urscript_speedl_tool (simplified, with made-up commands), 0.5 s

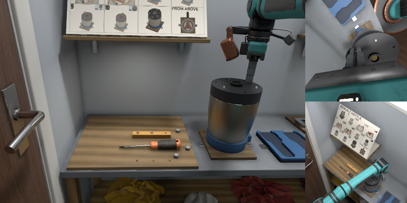R 323 213 686, 0 100 0, -35 0 -94, 8. Base. Camera 451, 1 41 91, 100 -3 0

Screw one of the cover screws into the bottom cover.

speedl(in_tool([0.000, 0.001, 0.000, 0.00, 0.00, 1.96]), a=5)
rq_move(255)
set_base([0.000, 0.000, 0.000])
